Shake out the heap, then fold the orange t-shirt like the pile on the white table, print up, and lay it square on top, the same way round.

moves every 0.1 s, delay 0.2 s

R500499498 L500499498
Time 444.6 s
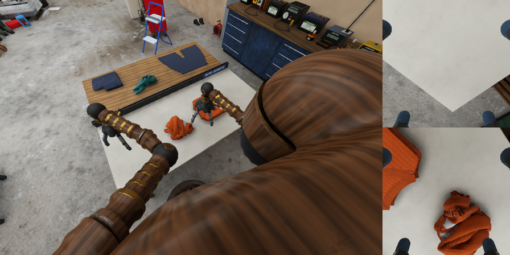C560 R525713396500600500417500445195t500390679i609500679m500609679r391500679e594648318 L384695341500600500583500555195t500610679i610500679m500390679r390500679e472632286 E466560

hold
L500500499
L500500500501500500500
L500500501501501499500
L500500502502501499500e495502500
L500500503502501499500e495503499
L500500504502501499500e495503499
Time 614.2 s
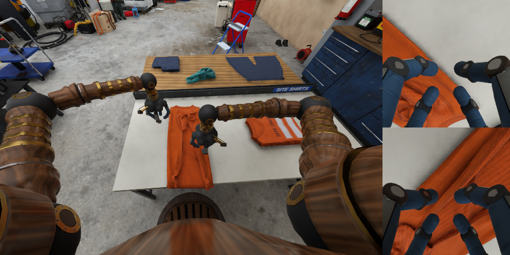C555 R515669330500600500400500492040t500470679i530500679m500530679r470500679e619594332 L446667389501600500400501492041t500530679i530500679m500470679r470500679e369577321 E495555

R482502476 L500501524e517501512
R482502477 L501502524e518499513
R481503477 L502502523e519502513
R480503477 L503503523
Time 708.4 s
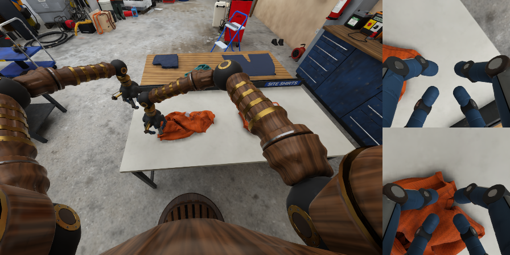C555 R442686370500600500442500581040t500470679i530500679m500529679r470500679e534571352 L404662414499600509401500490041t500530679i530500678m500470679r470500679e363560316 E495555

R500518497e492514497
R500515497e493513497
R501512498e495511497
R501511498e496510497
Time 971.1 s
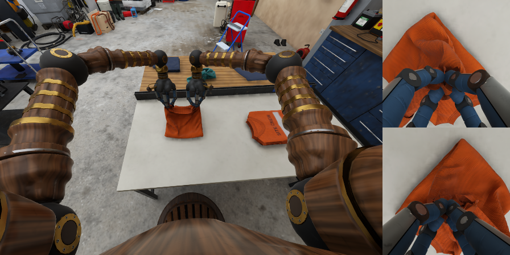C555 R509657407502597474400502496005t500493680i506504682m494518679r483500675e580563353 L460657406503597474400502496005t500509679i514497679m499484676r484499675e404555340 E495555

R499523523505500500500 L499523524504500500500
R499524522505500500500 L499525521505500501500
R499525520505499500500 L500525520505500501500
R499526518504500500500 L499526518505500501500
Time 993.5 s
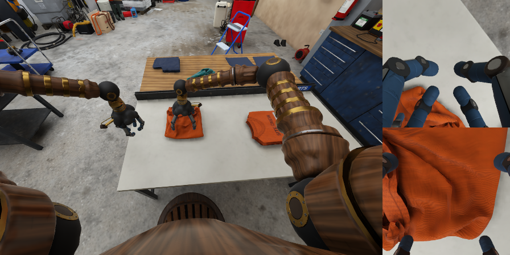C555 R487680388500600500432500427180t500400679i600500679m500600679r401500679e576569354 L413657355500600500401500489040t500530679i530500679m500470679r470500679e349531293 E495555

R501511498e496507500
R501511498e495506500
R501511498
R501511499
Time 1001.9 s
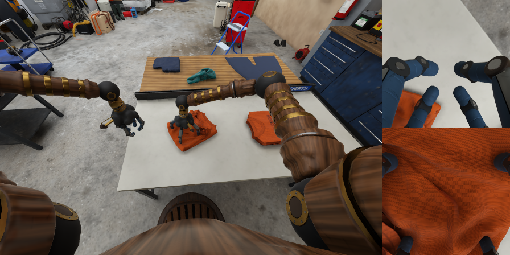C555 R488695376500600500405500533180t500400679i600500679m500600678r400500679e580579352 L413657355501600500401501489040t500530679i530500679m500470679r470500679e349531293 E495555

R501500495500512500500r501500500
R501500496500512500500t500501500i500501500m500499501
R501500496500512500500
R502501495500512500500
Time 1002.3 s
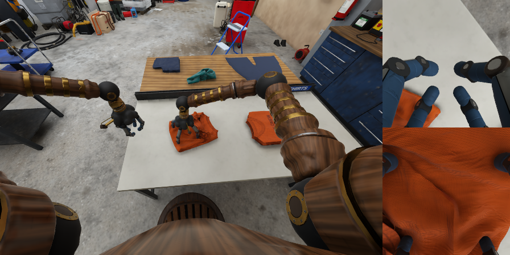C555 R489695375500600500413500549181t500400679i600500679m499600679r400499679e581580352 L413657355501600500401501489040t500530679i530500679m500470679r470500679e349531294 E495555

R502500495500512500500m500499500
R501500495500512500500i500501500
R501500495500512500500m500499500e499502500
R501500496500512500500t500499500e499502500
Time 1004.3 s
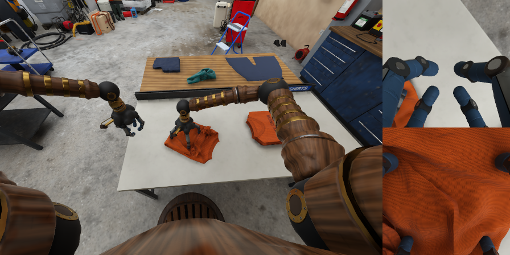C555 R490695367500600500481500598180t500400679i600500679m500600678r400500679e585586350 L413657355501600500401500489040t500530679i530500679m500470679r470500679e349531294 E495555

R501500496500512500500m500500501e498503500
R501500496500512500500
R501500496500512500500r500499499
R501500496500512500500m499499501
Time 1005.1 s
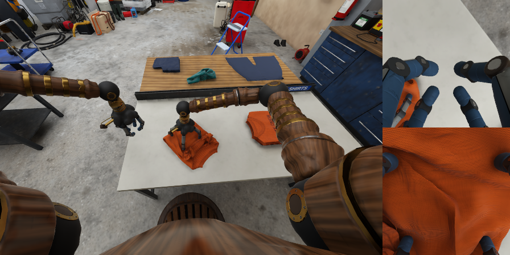C555 R490695365500600500516500599181t500400679i600500679m500600679r401500678e587589349 L413657355501600500401500489040t500530679i530500679m500470679r470500679e349531293 E495555

R501500497500512500500m499499500
R501500496500511500500r500500501
R501500496500511500500
R501500496500512500500
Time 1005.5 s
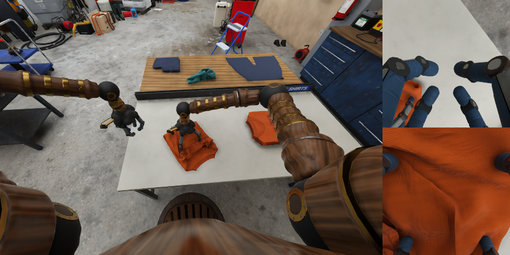C555 R490695364500600500533500594180t500400679i600500679m500600679r400500678e588590348 L413657355501600500401501489040t500530679i530500679m500470679r470500679e349531294 E495555

R501500497500512500500e500504499
R501500497500512500500
R501500497500512500500
R501500497500512500500i501501500
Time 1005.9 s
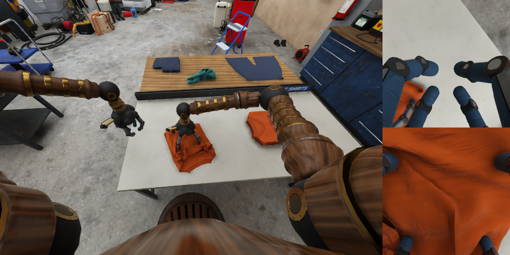C555 R490695363500600500548500588180t500400679i600500679m500600679r400500679e588592348 L413657355501600500401500489040t500530679i530500679m500470679r470500679e349531294 E495555

R501500497500511500500
R502500497500507500500
hold
R501500499i500501499m500500499r499501499
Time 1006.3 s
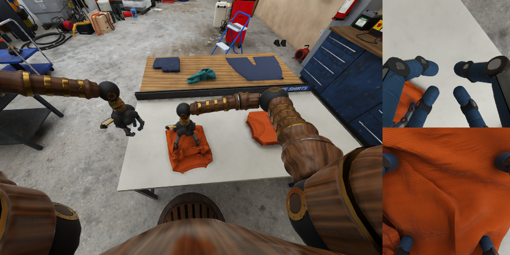C555 R490695362500600500562500579180t500400679i600500679m500600679r401500679e589594347 L413657355501600500401501489040t500530679i530500679m500470679r470500679e349531294 E495555

hold
hold
hold
hold
Ri499500501m500499501
Rr500499500
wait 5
Rr500500501
hold
hold
hold
hold
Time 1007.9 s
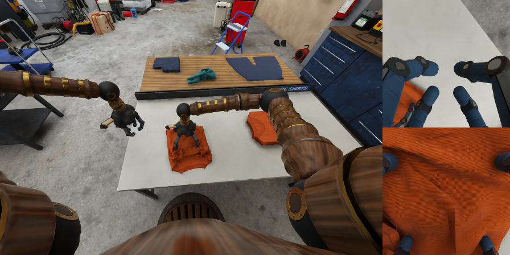C555 R490695361500600500562500578180t500400679i600500679m500600679r400500679e589594347 L413657355501600500401500489040t500530679i530500679m500470679r470500679e349531294 E495555

hold
hold
Rr500500499
hold
hold
Rr499500500
hold
hold
Rm500500501
hold
hold
Rm500500499
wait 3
R501500499500503500500e498499501
R501500499500505500500
R501500499500506500500
R501500499500506500500r500499500
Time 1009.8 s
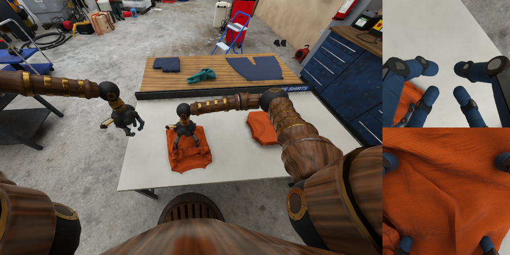C555 R490695361500600500565500576180t500400679i600500679m500600678r400500679e589594347 L413657355501600500401500489040t500530679i530500679m500470679r470500679e349531294 E495555

R501498500m500499501
R501495500
R501492501
R500490501t500497500i503500500m500503500r498500500
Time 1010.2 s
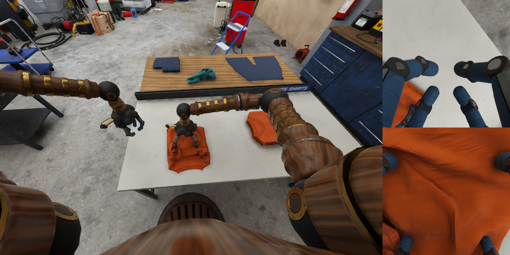C555 R490694362500600500569500573180t500400679i600500679m500600679r400500679e590594347 L413657355501600500401500489040t500530679i530500679m500470679r470500679e349531294 E495555

R500490500502499500500t500495500i505500500m500505500r495501500
R501491499504498500500
R502492499505497501500e501491502
R502492500506497501500e502491502
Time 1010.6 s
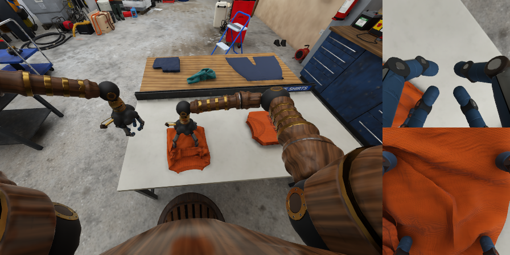C555 R490690362500600502568499573188t500396679i604500679m500604679r396500679e590592347 L413657355501600500401501489040t500530679i530500679m500470679r470500679e349531293 E495555

R502492500506497500500
R502493499505497500500
R502495499505497501500
R502497499505498501500
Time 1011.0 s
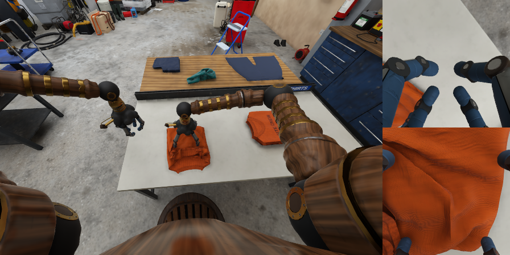C555 R491687363499599510565492576190t500395679i605500679m500605679r395500679e591588348 L413657355501600500401501489040t500530679i530500679m500470679r470500679e349531293 E495555

R502498498503499500500
R502499497
R502499495
R502499493
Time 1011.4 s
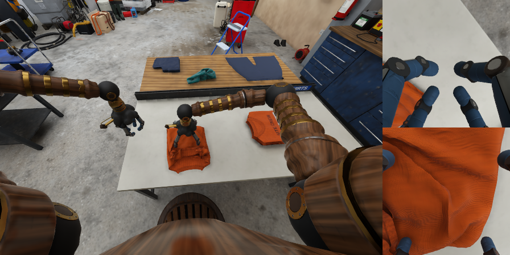C555 R491686363498599516563489577190t500395679i605500679m500605679r395500679e592588348 L413657355500600500401500489040t500530679i530500679m500470679r470500679e349531294 E495555

R503499490
R503500488
R503500487e500499500
R503499485
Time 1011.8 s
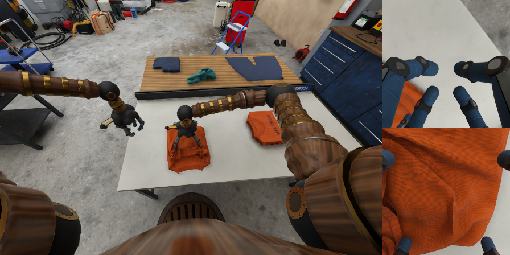C555 R491686360498599516563489577190t500395679i605500679m500605679r395500679e593588347 L413657355501600500401501489040t500530679i530500679m500470679r470500679e349531293 E495555

R503499484
R503500483
R503500481
R503499482
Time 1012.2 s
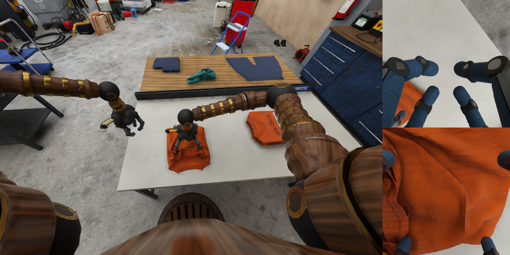C555 R493686353498599516563489577190t500395679i605500679m500605679r395500679e594589347 L413657355501600500401501489040t500530679i530500679m500470679r470500679e349531294 E495555

R502499488
hold
hold
hold
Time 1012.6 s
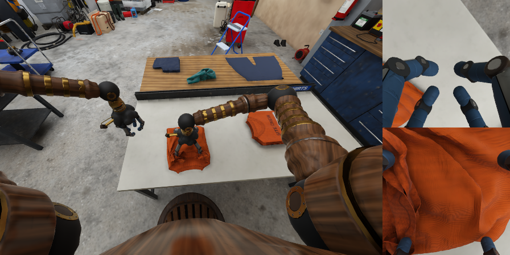C555 R493686347498599516563489577190t500395679i605500679m500605679r395500679e595591346 L413657355501600500401501489040t500530679i530500679m500470679r470500679e349531294 E495555

hold
hold
hold
hold
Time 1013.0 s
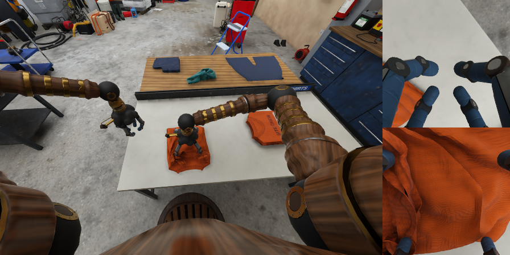C555 R493686347499599516563489577190t500395679i605500679m500605679r395500679e594591346 L413657355501600500401500489040t500530679i530500679m500470679r470500679e349531294 E495555

hold
R502500493e498498501
R503501487
R502501485
R502500485
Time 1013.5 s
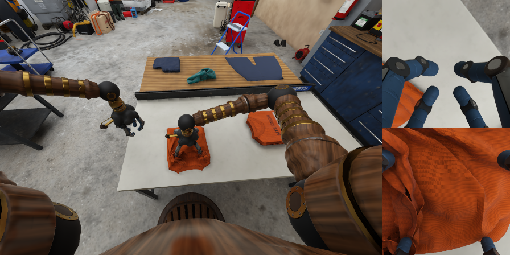C555 R493686346499599516563489577190t500395679i605500679m500605679r395500679e594590346 L413657355501600500401500489040t500530679i530500679m500470679r470500679e349531294 E495555

R503500486
R503501487
R502501488
R502501489e499499501
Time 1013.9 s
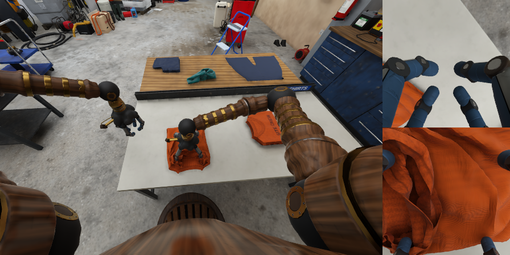C555 R494687339498599516563489577190t500395679i605500679m500605679r395500679e595593346 L413657355501600500401500489040t500530679i530500679m500470679r470500679e349531294 E495555

R502501488e499499501
R502500488
R502500489
R502501490
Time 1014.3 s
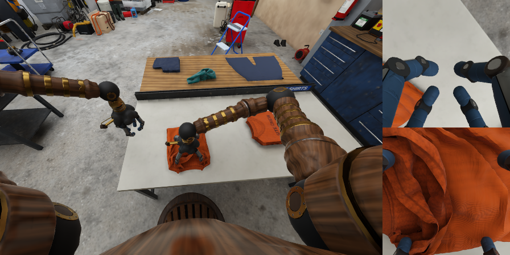C555 R494687334498599516563489577190t500395679i605500679m500605679r395500679e594593346 L413657355501600500401501489040t500530679i530500679m500470679r470500679e349531294 E495555

R502501490
R502501491
R502500494
hold
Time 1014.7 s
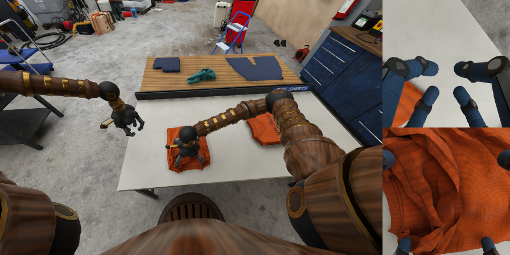C555 R495688330498599516563489577190t500395679i605500679m500605679r395500679e594595345 L413657355501600500401500489040t500530679i530500679m500470679r470500679e349531294 E495555

hold
hold
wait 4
R501492498500497500500
R502484497500495499500
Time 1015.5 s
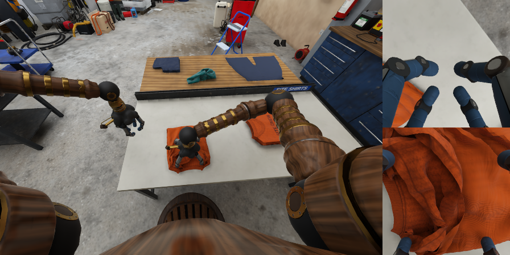C555 R495688330499599516563489577190t500395679i605500679m500605679r395500679e594595345 L413657355501600500401500489040t500530679i530500679m500470679r470500679e349531294 E495555

R502482496500495499500e500484505
R502483496499494499500
R502484497499494499500
R503485498499495499500
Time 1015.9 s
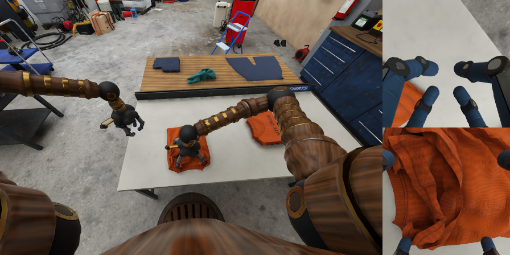C555 R495682329499599515557488581190t500395679i605500679m500605679r395500679e594589347 L413658355501600500401500489040t500530679i530500679m500470679r470500679e349531294 E495555

R504486498500495499500
R504488498500494499500
R503489499499490499500e503484503
R504490500499486499500e503479503
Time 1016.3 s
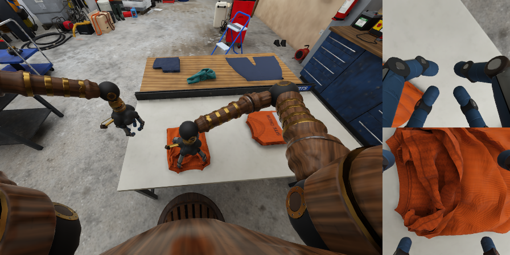C555 R496676328499599514550488586190t500395679i605500679m500605679r395500679e595585348 L413658355501600500401501489040t500530679i530500679m500470679r470500679e349531294 E495555

R506491500499484498500e505481502
R508492501499483498500e507483500
R509492501499483499500e510482499
R510492501499484499500
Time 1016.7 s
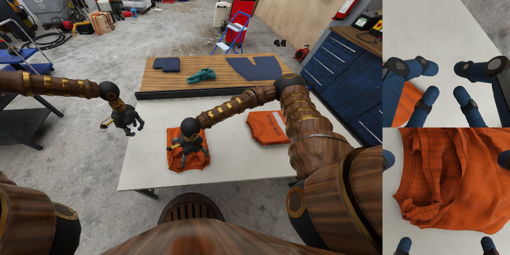C555 R498672328498599513530489595190t500395679i605500679m500605679r395500679e597576348 L413657355501600500401501489040t500530679i530500679m500470679r470500679e349531294 E495555

R511492501500484498500
R511492501500484498500
R512492502499484498500
R514492502499484498500e512480496
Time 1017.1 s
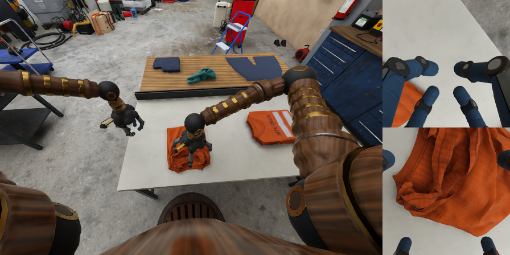C555 R502668329497599512504489599190t500395679i605500679m500605679r395500679e601568348 L413657355500600500401500489040t500530679i530500679m500470679r470500679e348531294 E495555

R514493502499484499500e513481495
R514494502499484499500e513483494
R515494502499484498500e513484494
R515494502499484498500e511484494
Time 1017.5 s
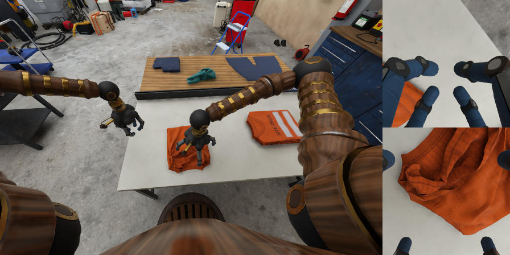C555 R507665331497600509479490597190t500395679i605500679m500605679r395500679e606560345 L413657355501600500401501489040t500530679i530500679m500470679r470500679e349531294 E495555

R515494502500484498500e511484494
R515495502500484498500e510485494
R514497502499484498500e510486494
R514496503499485498500e509485494
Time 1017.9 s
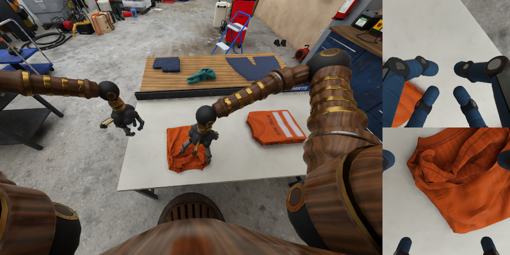C555 R514663332498600508455492589190t500395679i605500679m500605679r395500679e611553343 L413657355500600500401500489040t500530679i530500679m500470679r470500679e348532294 E495555

R514496502499484498500e508486494
R514497502499484498500e509486494
R513498502499484499500e508488493
R512497502500484499500
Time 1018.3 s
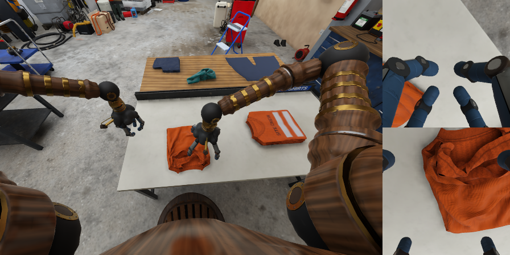C555 R520662333499600506434495575190t500395679i605500679m500605679r395500679e615547340 L413658355500600500401500489040t500530679i530500679m500470679r470500679e348532294 E495555

R512498501500484499500
R511499501500484499500
R511499501499484499500
R511498501499484499500e505489495
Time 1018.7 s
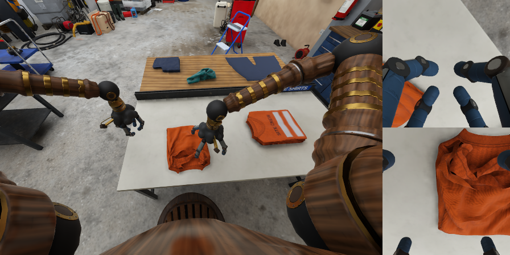C555 R524660334499600505419496559190t500395679i605500679m500605679r395500679e617543337 L413657355500600500401500489040t500530679i530500679m500470679r470500679e348531294 E495555

R511498501500484500500e505489494
R511499501500484500500
R511499501499484499500
R511499502500484499500
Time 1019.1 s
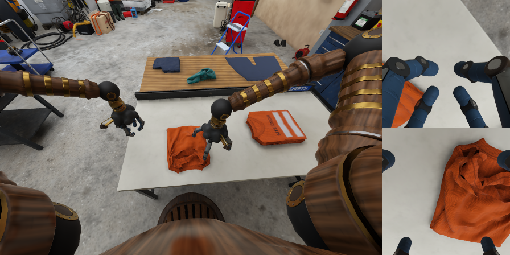C555 R529660335499600504407497537190t500395679i605500679m500605679r395500679e620539334 L413658355500600500401500489040t500530679i530500679m500470679r470500679e348531294 E495555

R511499502500484500500
R511499501499484500500
R511499501500484499500e502490495
R510499501500484499500e502491496
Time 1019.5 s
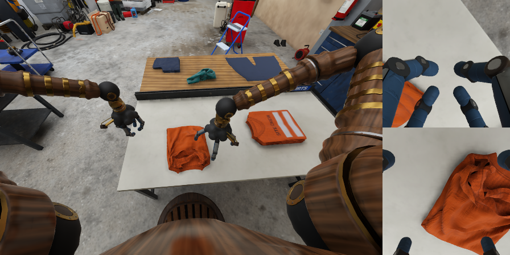C555 R534660336498600503400498509190t500395679i605500679m500605679r395500679e624535331 L413658355500600500401500489040t500530679i530500679m500470679r470500679e348532294 E495555

R510498501500484499500e509503494
R511499501500484499500e516512492
R511500501499484500500e513508492
R510499502499484500500
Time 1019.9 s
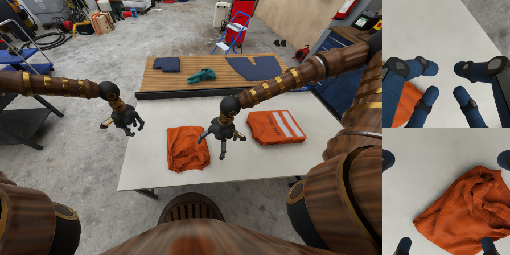C555 R539660337499600502401500484190t500395679i605500679m500605679r395500679e628534327 L413657355501600500401500489040t500530679i530500679m500470679r470500679e349531294 E495555

R510499502500484499500
R510499501500484499500
R510499501500484499500
R510499501500484500500e509504493
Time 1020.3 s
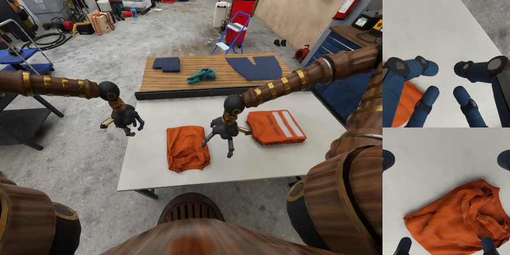C555 R543660338499600501409500459190t500395679i605500679m500605679r395500679e630533325 L413657355500600500401500489040t500530679i530500679m500470679r470500679e348531294 E495555

R510500501500484500500e513513492
R509500501500485500500e510510494
R506499501500491499500
R502499499
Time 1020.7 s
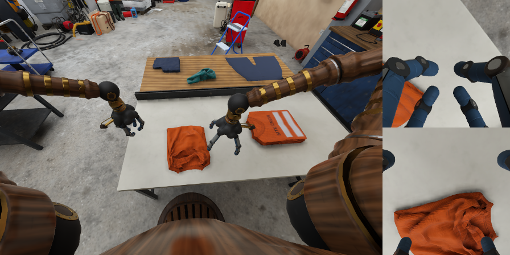C555 R547660339499600500421500438190t500395679i605500679m500605679r395500679e635535321 L413657355500600500401500489040t500530679i530500679m500470679r470500679e348531294 E495555

hold
hold
hold
hold
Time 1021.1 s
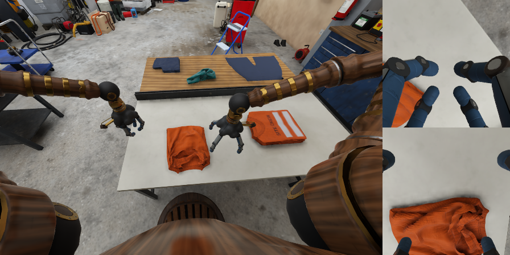C555 R548660339500600500425500434190t500395679i605500679m500605679r395500679e635535321 L413658355500600500401500489040t500530679i530500679m500470679r470500679e348532294 E495555

R500500499
hold
R500500499
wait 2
B498500500
B492499500
B483498500
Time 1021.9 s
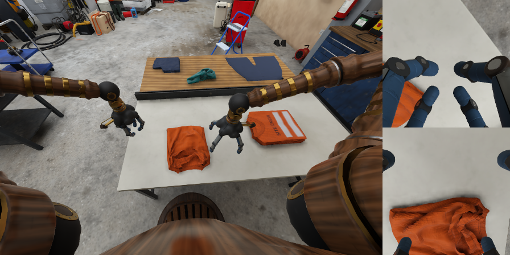C555 R548660339500600500425500434190t500395679i605500679m500605679r395500679e635535321 L413658355500600500401500489040t500530679i530500679m500470679r470500679e348531294 E495555

B474498500
B465497500
B457496499
B451496499
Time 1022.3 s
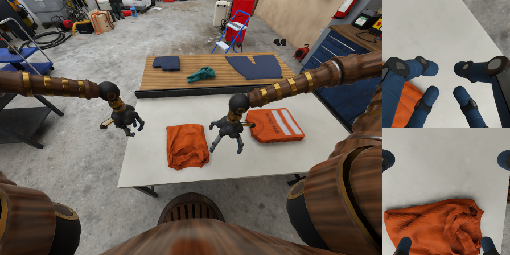C555 R548660338500600500425500434190t500395679i605500679m500605679r395500679e635534319 L413658354500600500401500489040t500530679i530500679m500470679r470500679e348531292 E495555

B446496500
B441495500
B436494499
B433494499
